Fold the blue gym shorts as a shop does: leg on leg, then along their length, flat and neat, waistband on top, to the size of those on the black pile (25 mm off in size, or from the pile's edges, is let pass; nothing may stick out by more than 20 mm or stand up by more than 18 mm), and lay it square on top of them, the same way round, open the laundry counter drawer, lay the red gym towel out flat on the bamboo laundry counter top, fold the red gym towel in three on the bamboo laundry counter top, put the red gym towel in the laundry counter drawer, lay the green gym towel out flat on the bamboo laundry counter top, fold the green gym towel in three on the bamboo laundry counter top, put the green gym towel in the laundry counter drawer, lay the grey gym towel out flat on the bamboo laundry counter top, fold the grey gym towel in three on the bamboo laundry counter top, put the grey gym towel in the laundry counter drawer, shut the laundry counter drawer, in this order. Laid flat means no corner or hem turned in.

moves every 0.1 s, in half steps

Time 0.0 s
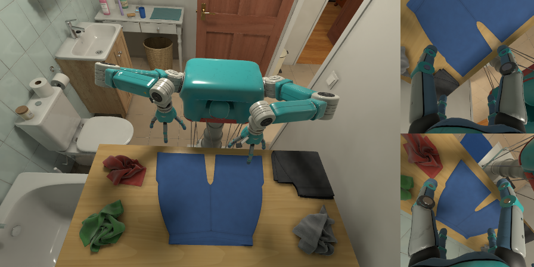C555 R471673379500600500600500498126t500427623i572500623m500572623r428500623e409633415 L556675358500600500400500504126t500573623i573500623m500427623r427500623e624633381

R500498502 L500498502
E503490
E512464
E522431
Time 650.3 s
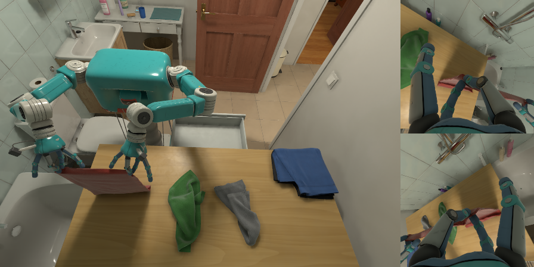C555 R383661321518576437481565573001t500500621i575500622m500514622r425500622e323659391 L443661320478576439476435428000t500500622i577500622m500487620r424500622e510645395

R498450482486492496500 L500450484486508506500
R498452482486492496500 L500450482486508506500
R500454482486492496500 L502452482486506506500
R498454482486492496500 L500456482488506506500
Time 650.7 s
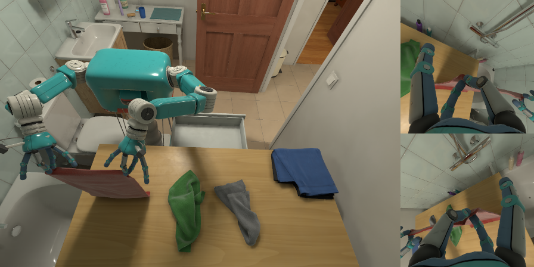C555 R383651317524568431479573565001t500500622i575500622m500514622r425500622e323656391 L443651316472568433475427436000t500500622i577500622m500487620r424500622e509644395

R498456482488492498500 L500456482488506504500
R498460482488494498500 L500460482488506504500
R498462484488494496500 L500462482488506504500
R498464484488494496500 L500464484490506504500
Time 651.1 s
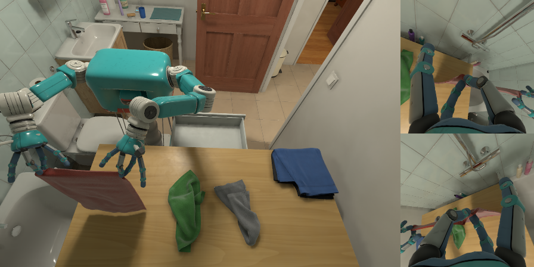C555 R383643312530562427478579557001t500500622i575500622m500514622r425500622e325653392 L443643311467561429475421444000t500500622i577500622m500487620r424500622e508643395

R498466484490494498500 L498464484490506504500
R500470488492496498500 L500468486490504504500
R500480494494498498500t500519485 L502480492494502502500
R500490500
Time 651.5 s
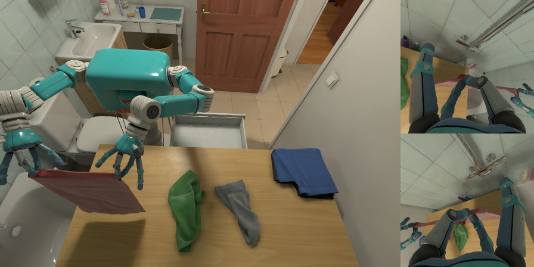C555 R383638309532557425477582553001t500500622i575500622m500514622r425500622e326651392 L443638308463557427475418449000t500500622i577500622m500487620r424500622e506642394

hold
hold
hold
hold
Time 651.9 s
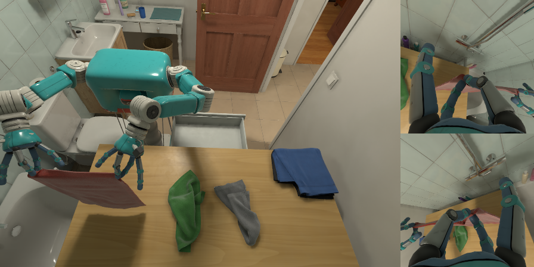C555 R383638309532557425478582553001t500500622i575500622m500514622r425500622e326651392 L443638308463557426475418449000t500500622i577500622m500487620r424500622e506642394

hold
L500498504
hold
hold
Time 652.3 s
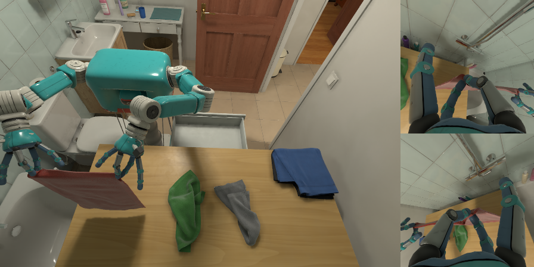C555 R383638309532557425478582553001t500500622i575500622m500514622r425500622e326651392 L443638308464557426475418449000t500500622i577500622m500487620r424500622e506642394

hold
hold
hold
hold
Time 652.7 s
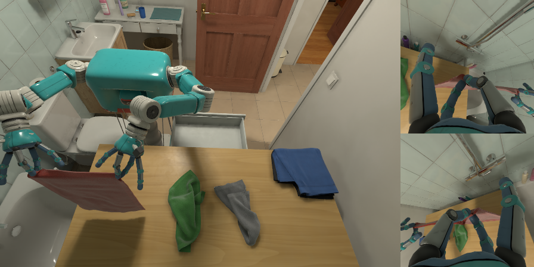C555 R383638309532557425478582553001t500500622i575500622m500514622r425500622e326651392 L443638308464557426475418449000t500500622i577500622m500487620r424500622e506642394

hold
hold
hold
hold
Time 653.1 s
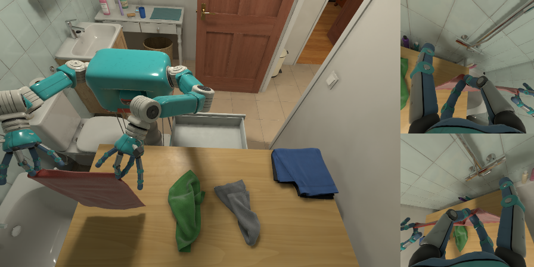C555 R383638309532557425478582553001t500500622i575500622m500514622r425500622e326651392 L443638308463557426475418449000t500500622i577500622m500487620r424500622e506642395

hold
hold
hold
hold
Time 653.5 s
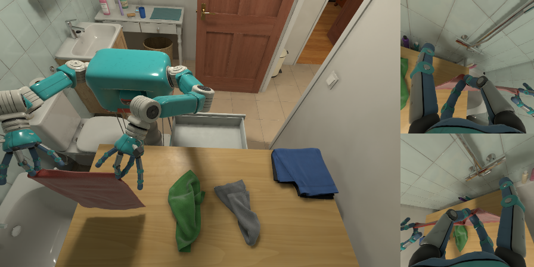C555 R383638309532557425478582553001t500500622i575500622m500514622r425500622e326651392 L443638308463557426475418449000t500500622i577500622m500487620r424500622e506642395

hold
hold
hold
hold
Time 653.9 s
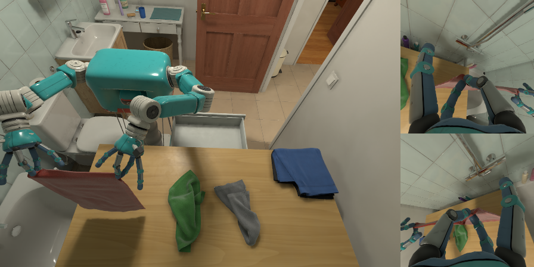C555 R383638309532557425478582553001t500500622i575500622m500514622r425500622e326651392 L443638308463557426475418449000t500500622i577500622m500487620r424500622e506642395

hold
hold
hold
hold
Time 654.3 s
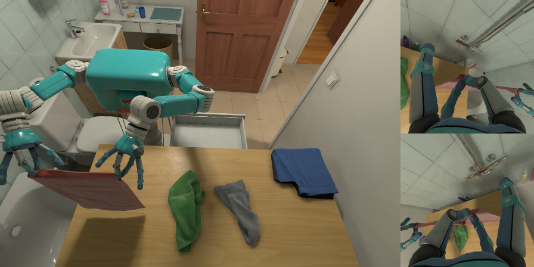C555 R383638309532557425478582553001t500500622i575500622m500514622r425500622e326651392 L443638308463557426475418449000t500500622i577500622m500487620r424500622e506642394

hold
hold
hold
hold
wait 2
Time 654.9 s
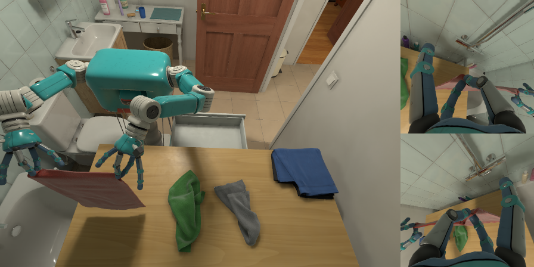C555 R383638309532557425478582553001t500500622i575500622m500514622r425500622e326651392 L443638308463557426475418449000t500500622i577500622m500487620r424500622e506642394

R500498480496502500500 L500496480496498502500
R501498458492504498500 L501498458492496504500
R501500452490506498500 L501502450490494504500
R501500454488508498500 L501500452488494504500
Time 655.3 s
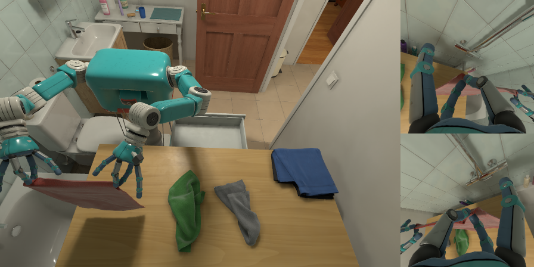C555 R383638302531554421480584550001t500500622i575500622m500514622r425500622e330651391 L443639300464553423478415452000t500500622i577500622m500487620r424500622e502643393

R501500460486508496500 L499498460488494504500
R501502466486508496500 L499500466488492504500
R499506474488508496500 L501504474488490504500
R500508484488508496500 L500508482488492504500
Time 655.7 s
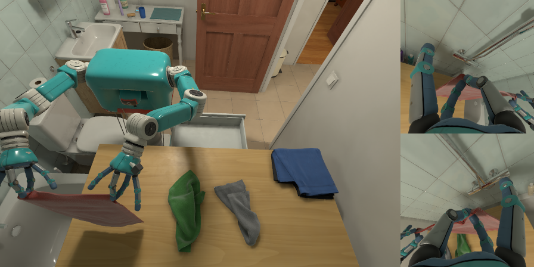C555 R383639293528545415486589543001t500500622i575500622m500514622r425500622e333653390 L443639292468545417483411458000t500500622i577500622m500487620r424500622e499645391

R500518494492506498500 L500518494492496504500
R500530504 L500532504498498502500
R500538510504500500500 L500538510504498498500
R500540516508500502500 L500540516508500496500e516506502
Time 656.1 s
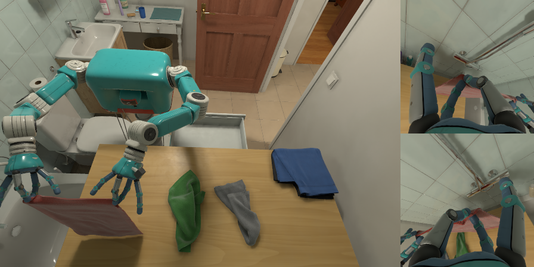C555 R383646293526543413488590541001t500500622i575500622m500514621r425500622e330658390 L443646291469543415485410460000t500500622i577500622m500487620r424500622e502649390

R501538528510500504500 L501536528510500496500
R501534538512500504500 L503536538512500496500
R501534542514500504500 L501536542512500496500
R501536542514500504500 L501536542514500494500
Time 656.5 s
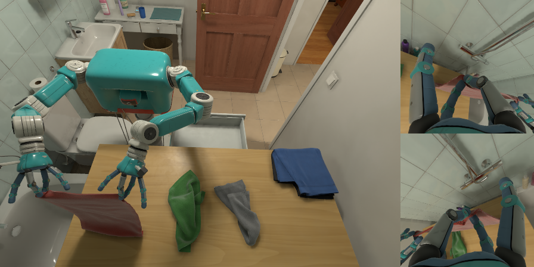C555 R384655300524551418485586549001t500500622i575500622m500514622r425500622e326662390 L443655298471551419483414452000t500500622i577500622m500487620r424500622e507650392

R501538540514500504500 L501536540514500494500
R501538540514500504500 L499538540514502494500
R501540540514498504500 L501540540514502494500
R501538540514498504500 L501540540514502496500
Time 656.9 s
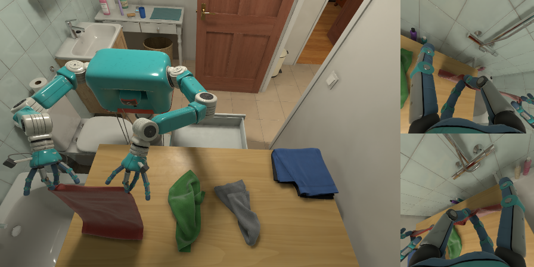C555 R384664308523560423482580557001t500500622i575500622m500514622r425500622e321666390 L444665307473560425479420443000t500500622i577500622m500487620r424500622e511651393

R501540540514500504500 L501538540514502496500
R503538542514500504500 L503536542514500494500
R501538544516498504500 L501538544514500494500
R501536544516498504500 L501536544514502494500
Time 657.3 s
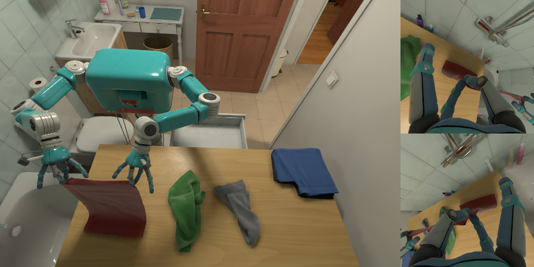C555 R384674317521569431479573566001t500500622i575500622m500514622r425500622e318669391 L444674316474569432476427436000t500500622i577500622m500487620r424500622e515653395

R501534544514500504500 L501536546514502494500
R501534546514500504500 L501534548514500494500
R501534550514500504500 L501534548514498494500
R503534550514502504500 L501536548514498494500
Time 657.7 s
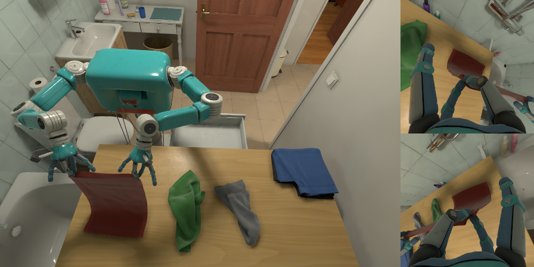C555 R384683328519576438477564573001t500500622i575500622m500514622r425500622e316673392 L444682326478577440473436428000t500500622i577500622m500487620r424500622e518654396

R503534550514502504500 L503536550514500494500
R503534550516500504500 L503534552514500496500
R501532552516500504500 L501530552514500496500e510498506
R501528554514500504500 L501528552514500494500
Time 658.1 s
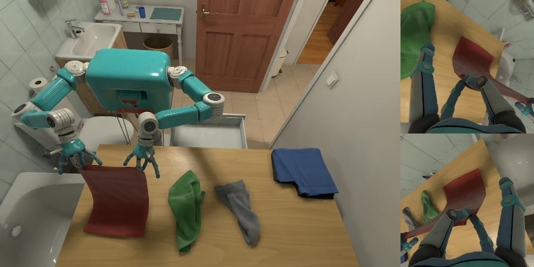C555 R385691339516584447476555580001t500500622i575500622m500514622r425500622e314676393 L445691337480583448471445422000t500500622i577500622m500487621r424500622e520655397

R501524552514500504500 L501524554514500494500
R503522552514502504500 L501522554514498494500
R503518552514502504500 L503518554514498494500
R503514554514502504500e494494502 L501514552514498496500
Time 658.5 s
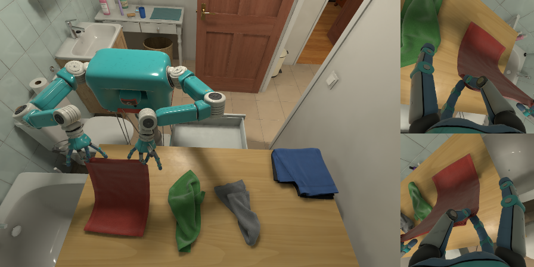C555 R385697350513589456475546585001t500500621i575500622m500514622r425500622e314678393 L445696349485589457470454416000t500500622i577500622m500487621r424500622e521655398

R503510554512504502500e494480502 L501510554512496496500
R501508554512504502500e488472504 L501508556512496496500
R501508556514504502500e490470504 L501508556512496496500
R503506556512506504500e494470502 L501508554512494496500
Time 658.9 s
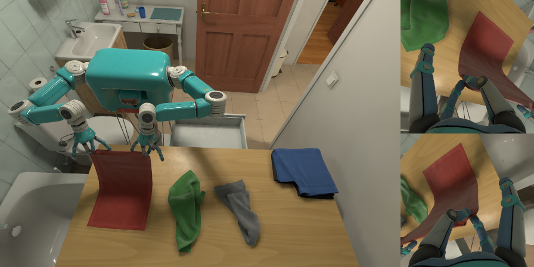C555 R385699362510593464477537590001t500500621i575500622m500514622r425500622e311672394 L446699360488593465471463412000t500500622i577500622m500486621r424500622e522654398

R503506554512506504500e500474500 L501506554512494496500
R503506552512506502500e500480500 L503504554512494496500
R503502552512506502500e500478502 L501502552512494496500
R503502552512504502500e500476502 L501502552512496496500
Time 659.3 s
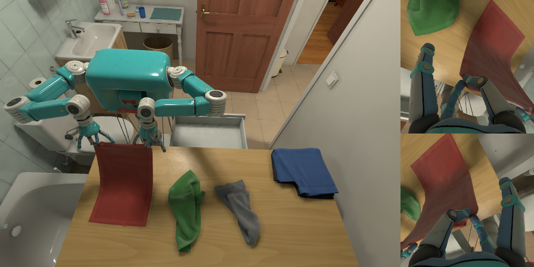C555 R385701373506596472480529594001t500500621i575500622m500515622r425500622e311667394 L446701372492596473475472407000t500500622i577500622m500486621r424500622e522652399

R503500552512504502500e500478502 L501502552510496496500
R501498548510506502500 L501500548510494498500e498492502
R501496546508508502500e504482500 L501496546508492498500
R503496546506508500500e502476502 L501494546506492498500
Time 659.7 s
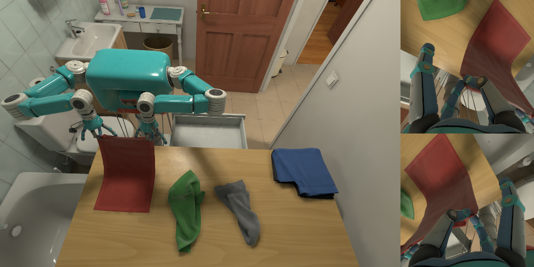C555 R385702384503598479484521596001t500500621i575500622m500515622r425500622e312662394 L446701382495598479479479405000t500500622i577500622m500486621r424500622e521651399

R503496544506508500500e502478502 L501496544506492498500
R501494542506508500500 L501496542506492500500
R501494540506506500500 L501494540506494500500
R501494538506506500500 L501494538506494498500
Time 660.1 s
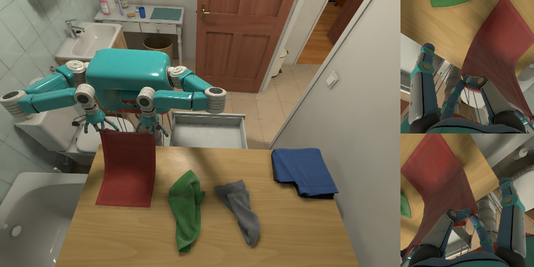C555 R386701393502599483490517598001t500500621i575500622m500515622r425500622e313659394 L447701392497599483484483403000t500500622i577500622m500486621r424500622e521649399

R501494536506508502500 L501492536506494498500
R501494532504506502500 L499494532504494500500
R502494520502504500500 L502496520502496500500
hold
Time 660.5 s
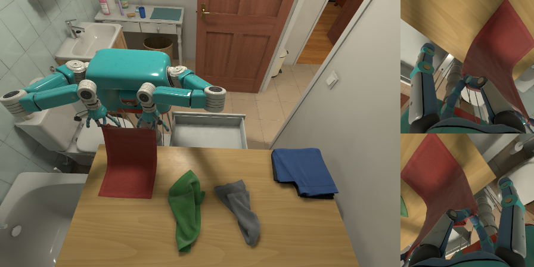C555 R386700399500599486494514599001t500500621i575500622m500515622r425500622e315658394 L447700398498599486488486402000t500500622i577500622m500486621r424500622e520648400

L500496502
hold
hold
hold
hold
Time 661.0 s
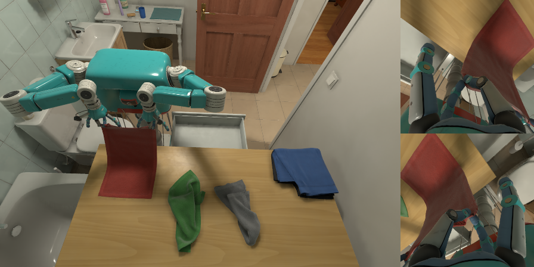C555 R386700399500599486494514599001t500500621i575500622m500515622r425500622e315658394 L447700398498599486488486402000t500500622i577500622m500486621r424500622e520647400

E500509
E500533
E500564
E500591
